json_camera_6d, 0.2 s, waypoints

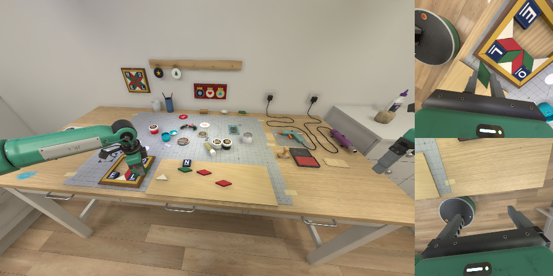R 536 86 381, 0 79 61, 100 2 -3, 110. L -293 143 618, 1 79 61, -37 -56 74, 29. Base. Camera 564, 0 -79 -61
{"right": {"position": [0.536, 0.086, 0.381], "rotation": [0.033, -0.607, 0.794, 0.999, 0.018, -0.028], "gripper": 0.110}, "left": {"position": [-0.293, 0.143, 0.618], "rotation": [-0.928, 0.234, -0.290, -0.373, -0.562, 0.739], "gripper": 0.029}, "base": [0.000, 0.000, 0.000]}

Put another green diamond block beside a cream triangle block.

{"right": {"position": [0.536, 0.086, 0.381], "rotation": [0.033, -0.606, 0.795, 0.999, 0.017, -0.028], "gripper": 0.110}, "left": {"position": [-0.358, 0.142, 0.633], "rotation": [-0.856, 0.314, -0.411, -0.517, -0.520, 0.680], "gripper": 0.024}, "base": [0.000, 0.000, 0.000]}
